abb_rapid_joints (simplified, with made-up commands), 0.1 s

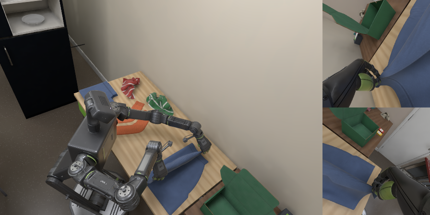R joints 114 23 -97 108 -88 99 -57, 425 -60 1032, -17 15 -97, 74 -64 -22, 0, tips 15 43 124, 21 56 125, 5 55 126, -13 49 122, -28 51 109. L joints 66 27 -41 61 48 -70 -31, 691 263 924, 18 32 -93, -76 65 7, 0, tips 17 -46 124, 22 -60 125, 2 -49 125, -13 -49 122, -28 -51 109. Torso joints 384. Base. Camera 411 -680 2217, -5 69 -72, 97 21 14
T_ROB_R: MoveAbsJ [114.0,22.6,-97.0,108.1,-88.3,99.2,-56.7], v10, fine, tool0;
T_ROB_R: g_MoveTo 0.0;
T_ROB_R: Set_thumb [14.7,43.1,123.6];
T_ROB_R: Set_index [21.3,55.6,125.2];
T_ROB_R: Set_middle [5.1,54.7,125.5];
T_ROB_R: Set_ring [-12.8,49.1,121.9];
T_ROB_R: Set_little [-27.6,50.8,109.5];
T_ROB_L: MoveAbsJ [66.3,26.9,-41.5,60.7,48.2,-70.4,-30.5], v10, fine, tool0;
T_ROB_L: g_MoveTo 0.0;
T_ROB_L: Set_thumb [17.2,-45.7,123.6];
T_ROB_L: Set_index [21.7,-59.9,124.9];
T_ROB_L: Set_middle [1.7,-49.4,125.4];
T_ROB_L: Set_ring [-12.6,-48.6,121.9];
T_ROB_L: Set_little [-27.6,-50.9,109.4];
Set_torso [383.5];
Set_base [0.0,0.0,0.0];

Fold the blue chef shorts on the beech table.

T_ROB_R: MoveAbsJ [112.0,25.4,-97.7,106.2,-89.6,97.4,-61.0], v150, fine, tool0;
T_ROB_R: Set_thumb [20.0,78.1,103.0];
T_ROB_R: Set_index [20.0,35.6,115.7];
T_ROB_R: Set_middle [5.1,43.2,119.6];
T_ROB_R: Set_ring [-12.8,49.0,121.9];
T_ROB_L: MoveAbsJ [67.0,25.6,-42.3,58.6,47.2,-69.8,-30.9], v100, fine, tool0;
T_ROB_L: Set_thumb [20.7,-80.2,102.3];
T_ROB_L: Set_index [19.8,-40.5,117.4];
T_ROB_L: Set_middle [4.7,-38.7,119.5];
T_ROB_L: Set_ring [-12.6,-48.7,122.0];
T_ROB_L: Set_little [-27.6,-50.8,109.4];
